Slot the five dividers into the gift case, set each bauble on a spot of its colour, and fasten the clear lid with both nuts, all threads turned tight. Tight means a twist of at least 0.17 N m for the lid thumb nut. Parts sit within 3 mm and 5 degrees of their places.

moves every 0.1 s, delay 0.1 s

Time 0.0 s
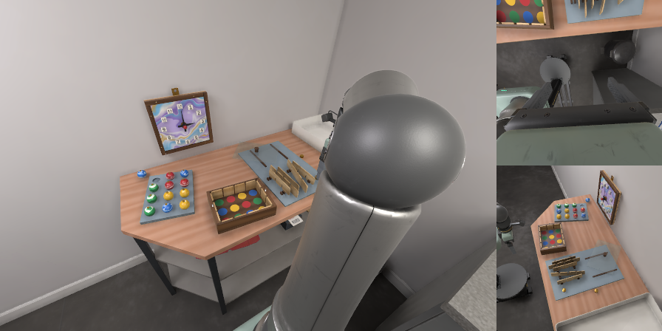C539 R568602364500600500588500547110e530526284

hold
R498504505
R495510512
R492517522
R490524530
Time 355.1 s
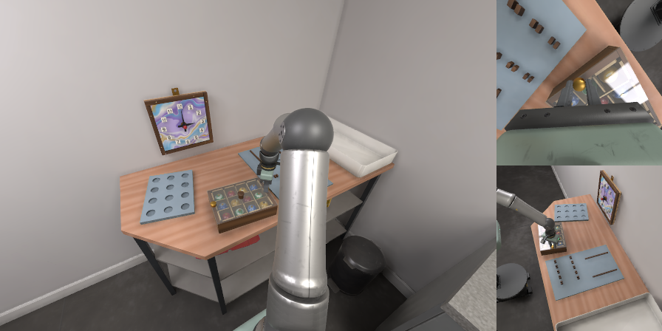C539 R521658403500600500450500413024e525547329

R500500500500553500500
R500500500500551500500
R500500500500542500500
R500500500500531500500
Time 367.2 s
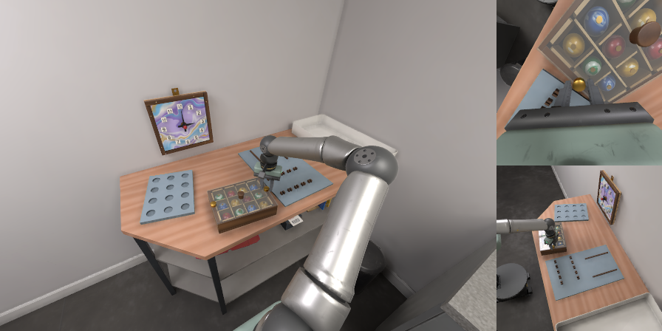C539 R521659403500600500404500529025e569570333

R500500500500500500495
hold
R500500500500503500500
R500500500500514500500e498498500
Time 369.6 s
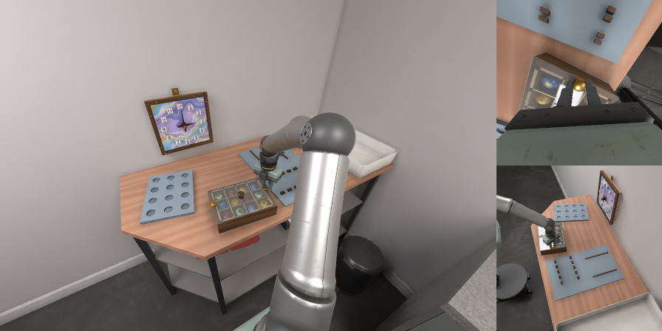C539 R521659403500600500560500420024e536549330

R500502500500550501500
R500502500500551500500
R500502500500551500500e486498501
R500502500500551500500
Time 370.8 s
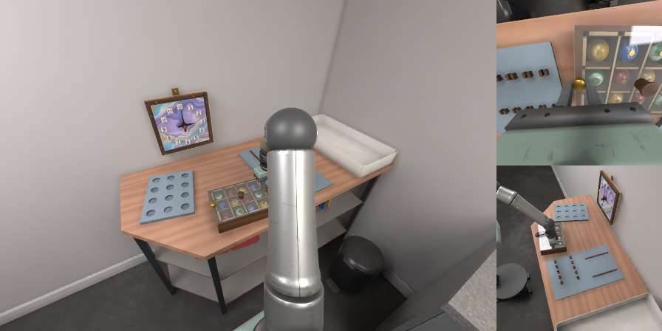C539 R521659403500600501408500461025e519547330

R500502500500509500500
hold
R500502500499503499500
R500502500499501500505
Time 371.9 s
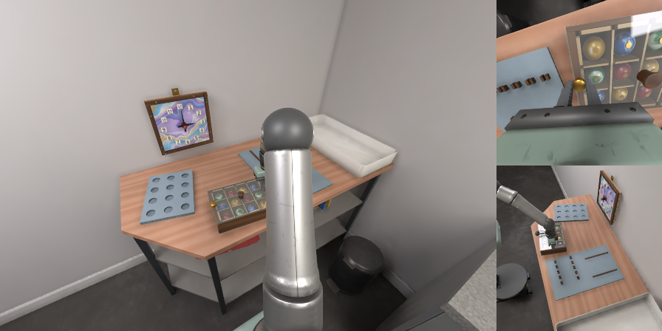C539 R521659403500600500405500469036e518547330

hold
R500500499500495500500
R500499500500486500500
R500498500500480500500
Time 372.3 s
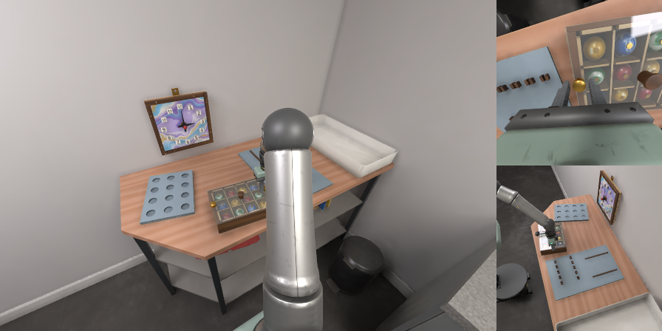C539 R521660403500600500407500463036e519547330

R500498500500479500500
R500499500500484500500
R500500500500493500500
R500500500
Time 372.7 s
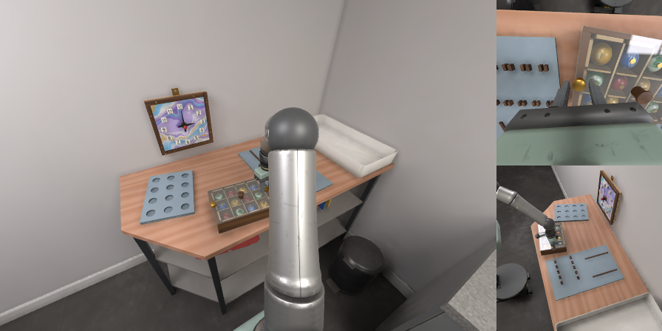C539 R521659403500600500420500440036e521547330

hold
R500500500500500500492
hold
R500500500500500500492
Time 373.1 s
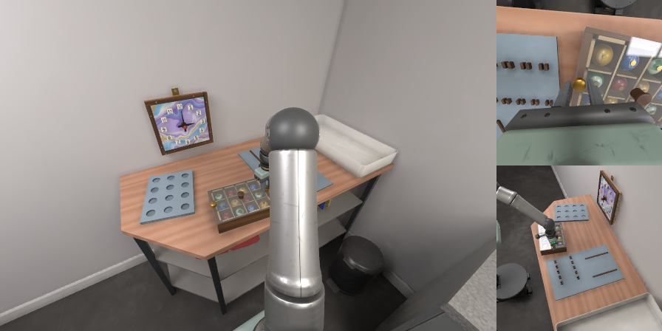C539 R521659403500600500420500440028e521547330

hold
R500500500500500500492
hold
R500500500500500500492
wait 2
R500502500500501500500
R500503500500502500500e503502502
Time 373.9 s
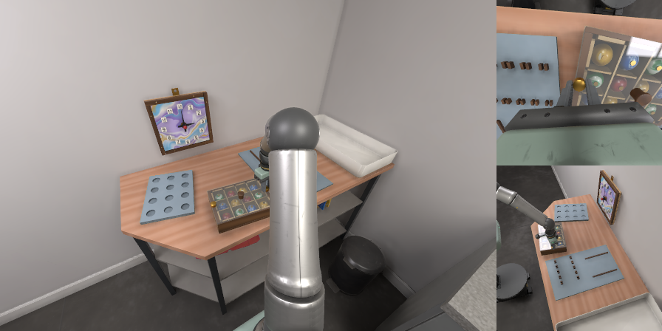C539 R521659403500600500420500440024e521547330

hold
hold
hold
hold
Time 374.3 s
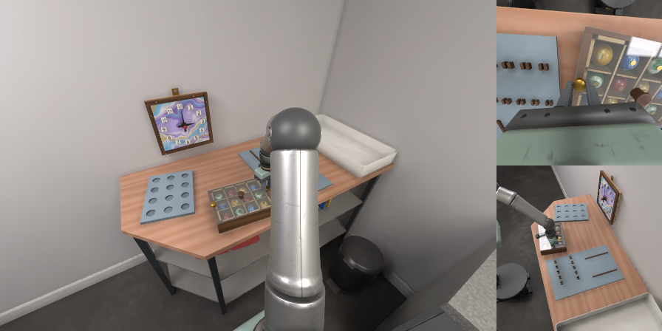C539 R521659403500600500420500441024e522547330

hold
R500503500500502500515
hold
R500503500
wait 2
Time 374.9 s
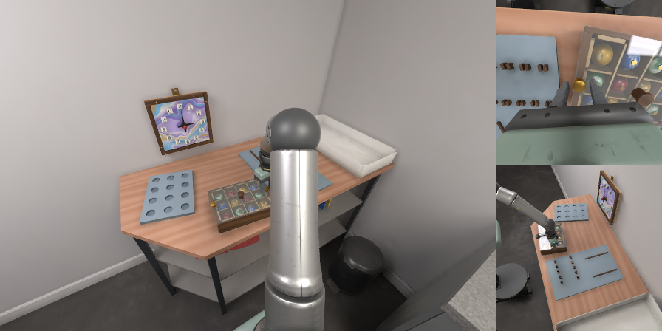C539 R521660403500600500419500442039e521547330

hold
R500490500
R501479500
R505474501
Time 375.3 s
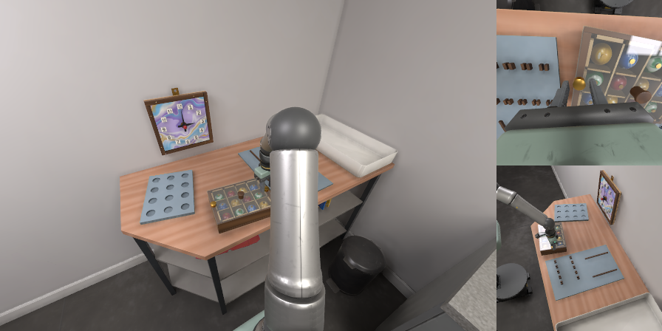C539 R521654403500600501419500442039e521545328

R512474504
R523473507
R532471509
R536470509
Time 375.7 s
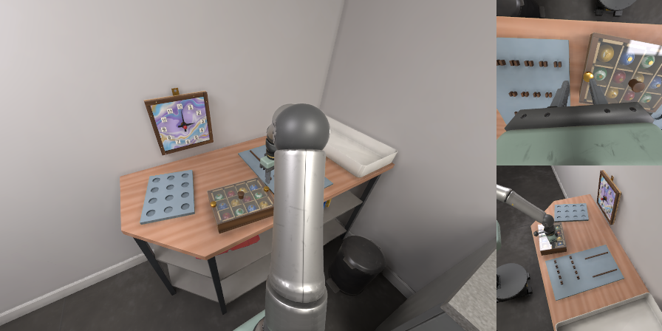C539 R530643406500600501419500442039e524543325

R535471510
R527477508
R518485505
R509493502
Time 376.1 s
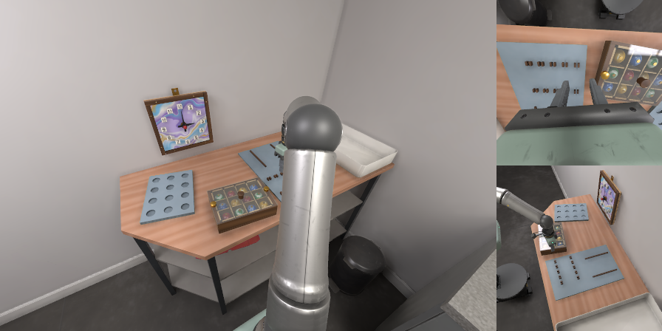C539 R542633409500600500419500442039e529543324

R503498501
hold
hold
hold
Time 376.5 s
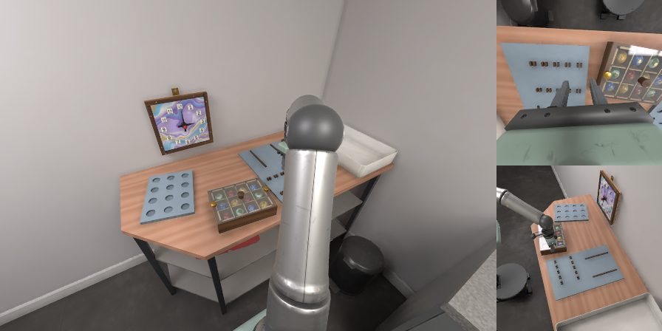C539 R543632409500600500419500442039e529543325

hold
hold
hold
hold
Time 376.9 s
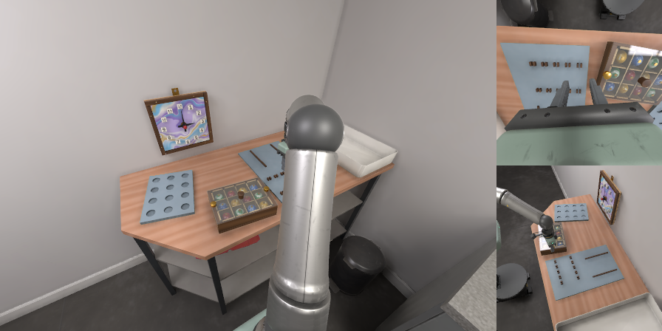C539 R543632409500600500419500442039e529543325

hold
hold
hold
hold
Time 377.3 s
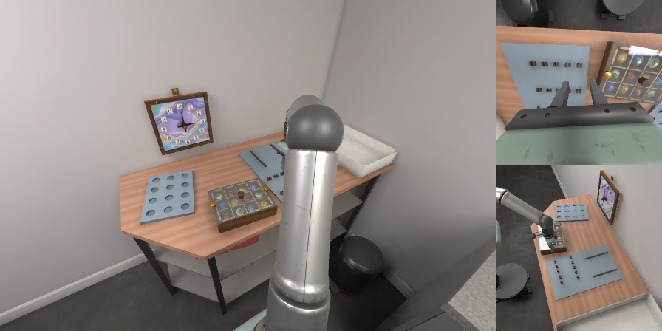C539 R543632409500600500419500442039e529543325

done
